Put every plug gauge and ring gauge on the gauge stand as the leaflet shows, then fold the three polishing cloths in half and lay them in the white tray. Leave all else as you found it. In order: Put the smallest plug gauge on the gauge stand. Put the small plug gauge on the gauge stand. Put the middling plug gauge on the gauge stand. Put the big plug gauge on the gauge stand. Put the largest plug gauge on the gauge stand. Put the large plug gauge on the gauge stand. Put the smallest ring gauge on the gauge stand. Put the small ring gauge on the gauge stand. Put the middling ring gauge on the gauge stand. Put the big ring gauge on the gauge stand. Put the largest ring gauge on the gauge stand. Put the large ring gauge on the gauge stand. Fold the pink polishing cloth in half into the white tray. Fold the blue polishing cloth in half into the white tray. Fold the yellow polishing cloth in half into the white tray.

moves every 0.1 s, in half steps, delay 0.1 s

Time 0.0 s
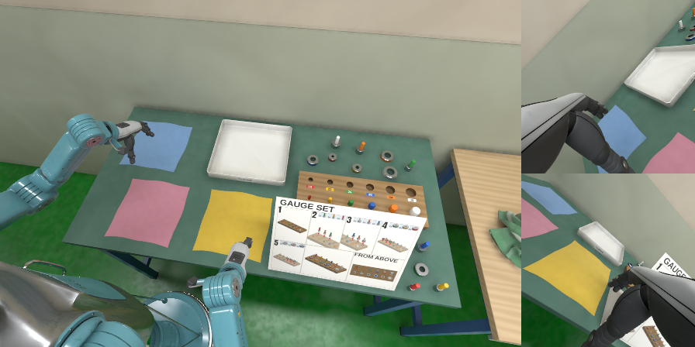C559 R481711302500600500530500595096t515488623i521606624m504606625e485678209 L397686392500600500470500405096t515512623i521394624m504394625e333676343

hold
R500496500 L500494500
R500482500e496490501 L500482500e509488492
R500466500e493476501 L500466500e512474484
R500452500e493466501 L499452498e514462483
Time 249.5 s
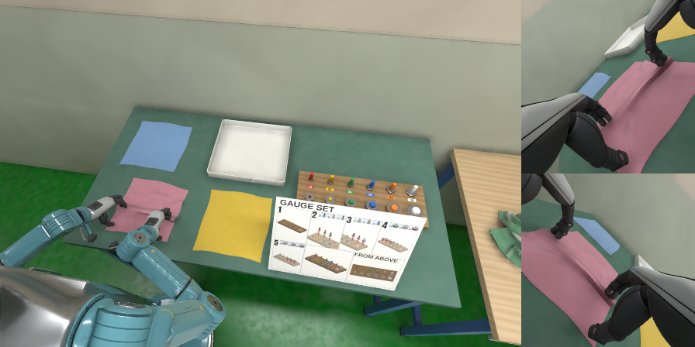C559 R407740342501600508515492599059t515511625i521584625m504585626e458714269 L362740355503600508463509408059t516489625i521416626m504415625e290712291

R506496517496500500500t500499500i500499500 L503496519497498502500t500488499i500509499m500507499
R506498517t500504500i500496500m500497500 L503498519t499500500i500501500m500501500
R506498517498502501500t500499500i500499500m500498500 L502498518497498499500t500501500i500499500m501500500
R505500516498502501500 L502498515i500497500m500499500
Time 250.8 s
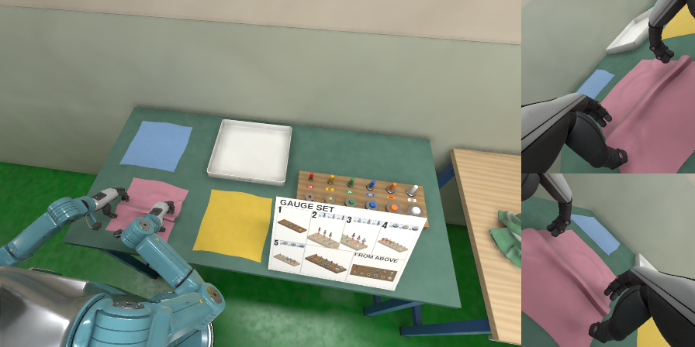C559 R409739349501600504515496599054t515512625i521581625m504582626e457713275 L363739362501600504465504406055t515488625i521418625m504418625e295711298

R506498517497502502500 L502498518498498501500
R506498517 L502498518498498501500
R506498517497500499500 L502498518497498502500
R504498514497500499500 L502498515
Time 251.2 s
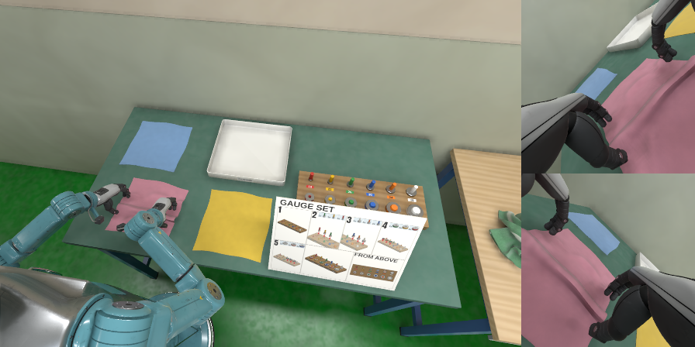C559 R410739352500600502516498599054t515512625i521581625m504582626e456712278 L363739366501600502467502406055t515488625i521418625m504418625e297711302

R503500508
R501500502
hold
hold
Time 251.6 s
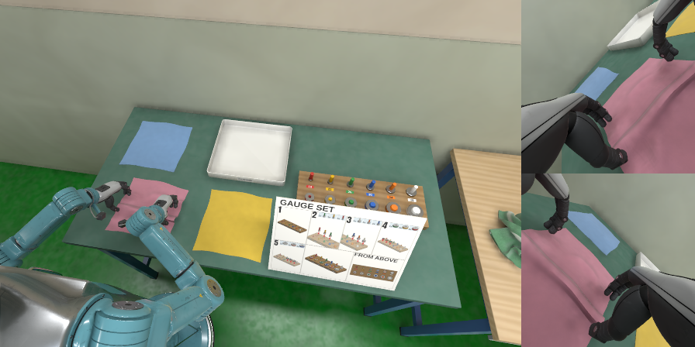C559 R411739354500600501516499599054t515512625i521581625m504582626e456712279 L363738367500600501467501406055t515488625i521418625m504418625e298710303

R499506503t500501500i500499500m500499500 L499506503t500502500i500498500m500497500
R500512507502500499500t501505499i500496499m500497499 L499512506
R500514507t500502500i500499500m500499500 L499514506502498499500t500502500
R500512507503500501500 L500512504i500499500
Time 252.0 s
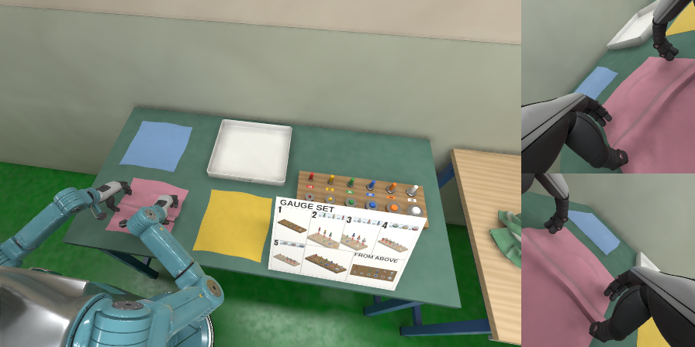C559 R411740355500600501516499599049t515515624i521579625m504580625e456712279 L363740368500600501467501405059t515490625i521416625m504416625e298710302

R501510509t500498500 L500512504502500499500
R501510509t500499500 L500512504
R499508510e503496508 L499510506
R499506510 L500506504
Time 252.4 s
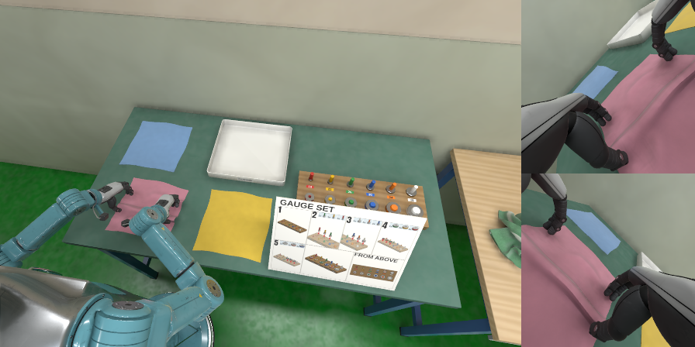C559 R411742357500600502516498599052t515513624i521580625m504581626e456712279 L363743369501600502467502406059t515490625i521416625m504416625e298711302

R502508511 L502506506
R502508511 L502506506
R501506509 L499506506
R501506509 L499506506
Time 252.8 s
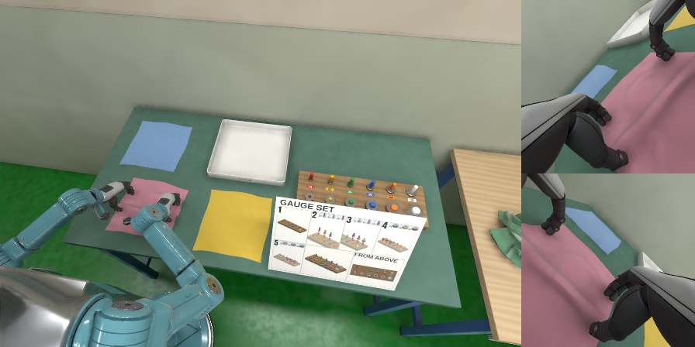C559 R411744359500600502516498599052t515513624i521580625m504581626e456711280 L363744370501600502467502406059t515490625i521416625m504416625e298711302

R501508509 L499506506
R501506509m500499500 L502506506t500498500i500502500m500502500
R502506506t501506500i500497500m500498500 L502506506t500495500i500503500m500501500
R502506506t501511499i500495499m500497499 L502506506t500490500i500505500m500502500
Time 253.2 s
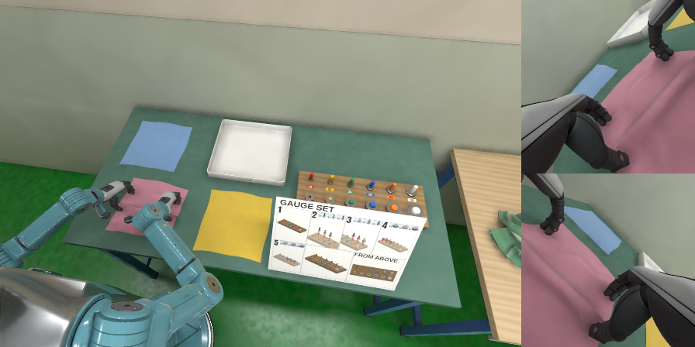C559 R411745360500600502516498599054t515511624i521580625m504580626e455711281 L363745371501600502467502405060t515493624i521418625m504417625e299710303

R502506506 L502506506i500504500
Ri500497500 L502506506
R503504508t501511499i500498500m500498500 L503506508t500489499i500502500m500502500
R503504508i500498500 L501506509
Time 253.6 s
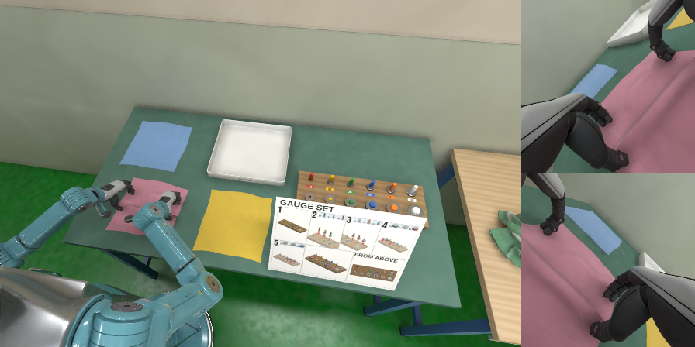C559 R411745361500600502516498599046t515515624i521575625m504577625e455711282 L364745372500600501467502405056t515491625i521421625m504418625e300710303

R503504508t501509499i500498500m500497500 L501506509t501489499i500502500
R503504508t501508500i500498500 L503504508t501489500i500503500m500502500
Rt501508500i500497500m500498500 L503504508i500503500m500503500
R502504506m500498500 L503506508t501491500i500503500
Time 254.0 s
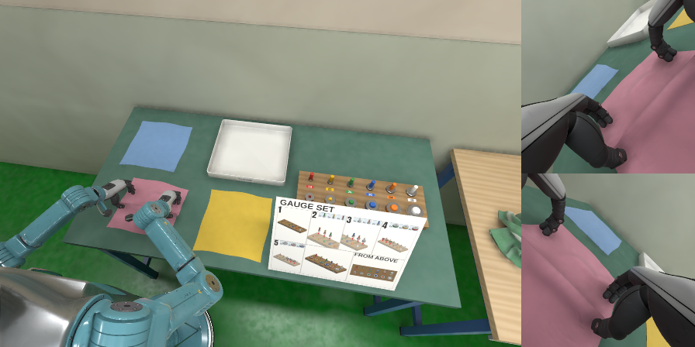C559 R411745362500600502516498599039t515519624i521572625m504574625e455711282 L364745373500600502467502405048t515486624i521424625m504421625e300710304

R502504506t501508499i500497500m500498500 L502506506t501490499i500503500m500503500
R503504508t501508499m500497500 L503506508
Rt501508499i500498500 L503506508t501489499i500502500m500503500
R503504505t500508499i500498500m500498500 L502506506i500502500
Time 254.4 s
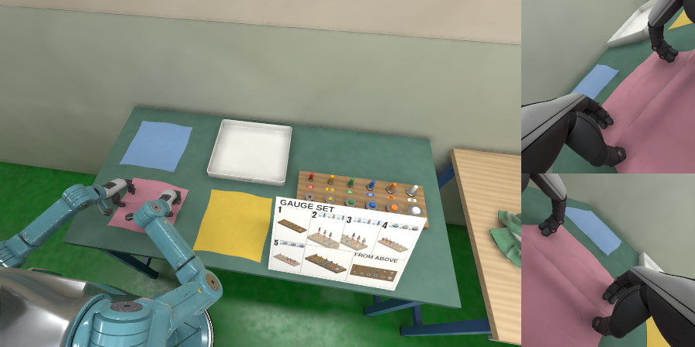C559 R411745363500600502516498599032t515523624i521569625m504571625e455711283 L364745374500600502467502406042t515483624i521427625m504424625e301710305

R503504505i500498500m500498500 L500506504t501490499i500503500m500503500
Rt500507499i500498500m500498500
Ri500498500m500498500 Lt500491499i500502500m500502500
Rt500506499i500498500m500498500 Lt500491499i500502500m500502500
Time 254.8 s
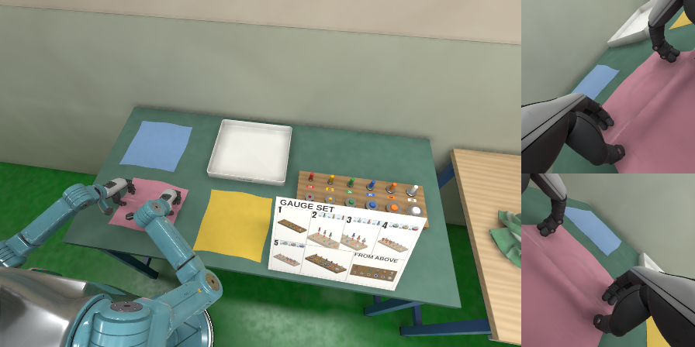C559 R412745363500600502516498599026t515527624i521567625m504569625e455710283 L364745375500600502467502406036t515480624i521430625m504427625e301710305

Ri500498500m500498500 Lt500491499i500502499m500502500
Li500502499m500502500
Rt500502500 Lt501492499i500502500m500502500
Rt500501500i501501500 Lm500502500
Rt500500501 Lt501493499i500502500
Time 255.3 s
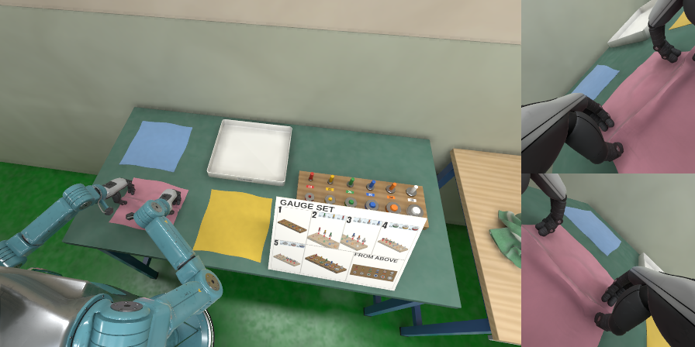C559 R412745363500600502516498599023t515529624i521565625m504567625e455711283 L364745375501600502467502406029t515476624i521433625m504430625e301710305

Rt500499500 Lt501493499m500502500
Rt500502500i500499500m500499500 Lt501492499i500502500
Rt500506499i499497500m500498500 Li500502500m500502500
L501504502
Ri500497500m500498500 Lt500494499i500502500m500502500
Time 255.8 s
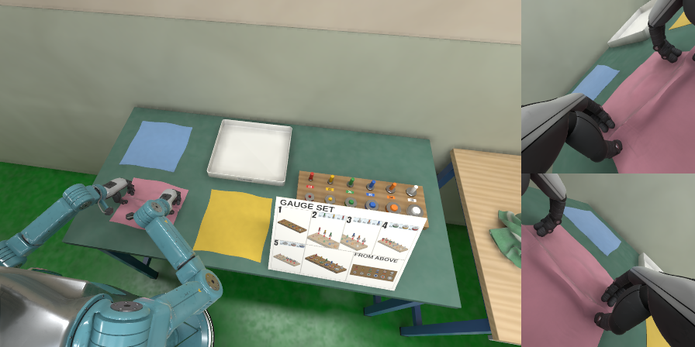C559 R412745363500600502516498599020t515529624i521564625m504566625e455710283 L364745375501600502467502406024t515473624i521436625m504432625e301710305

R501502502t500506499m500498500 Lt500494499m500502500
Ri500498500m500498500 Li500502500
Ri500498499m500498500 Lt500495499i500502499m500502499
Rt500504499i500497499m500498499 Li500502499
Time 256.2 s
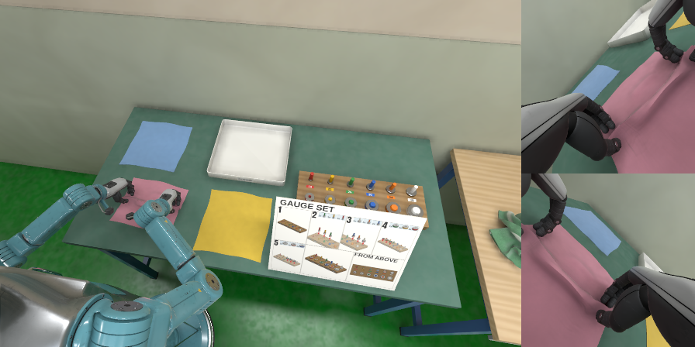C559 R412745363500600502516498599012t515535623i521561625m504564625e455711283 L365745375501600502467502406017t515468623i521438624m504434625e301710305

Lm500502500
Rm500498500
L498502501
Lt500497500m500501500
Rt500501500i500499500m500499500 Li500501500
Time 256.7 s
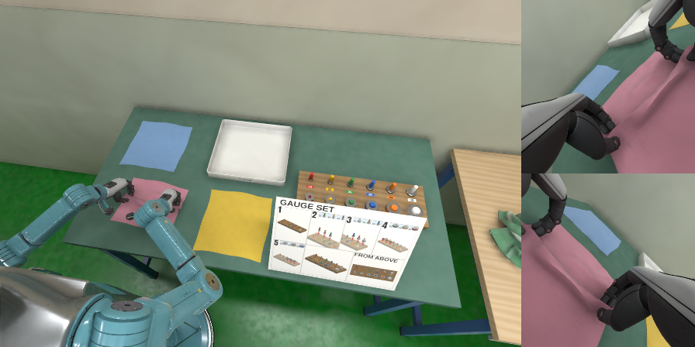C559 R412745363500600502516498599008t515537622i521559624m504562624e455711283 L365745375501600502467502406013t515465623i521439624m504436625e301710305

Lt500498500m500501500
Rt500501500m500499500
Rt500501500i500499500m500499500 Lt500498499i500502500m500502500
Rt500503500i500498500m500498500 Lt500496499i500503500
Lm500503500
R500500500t500504499i500498499m500498499
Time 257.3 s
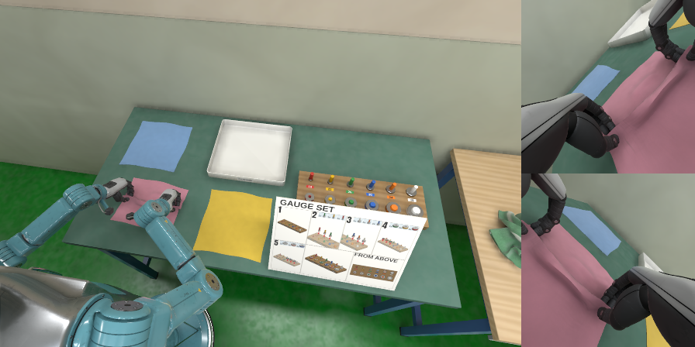C559 R412745363500600502516498599005t516539623i521557624m504560625e455711283 L364745375501600502467502406008t516462622i521442624m504437625e301710305

Ri500497500m500497500 L500500500t500498500i500502500
Rt500504499m500498500 Lt500498500m500503500
Lt500497499m500503499
Rt500504499i500497499m500498499 Li500503499m500503499
Rt500505499 Lt500497499
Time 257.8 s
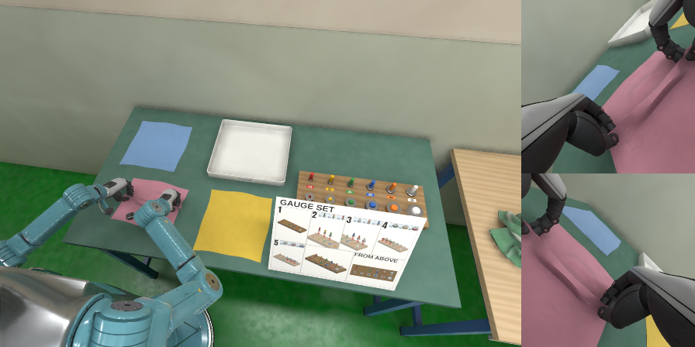C559 R412745363500600502516498599002t516540623i521556625m504558625e455711283 L364745375501600502467502406003t516460622i521443624m504440624e301710305

R500500500i500496499
Rm500498500 Lm500501500
hold
Rt500505498m500497499
Rt501506498m500497499 Lt500497499
R500498500i499496498 L500498500
R500492500 L500492500
R500486500 L500488500
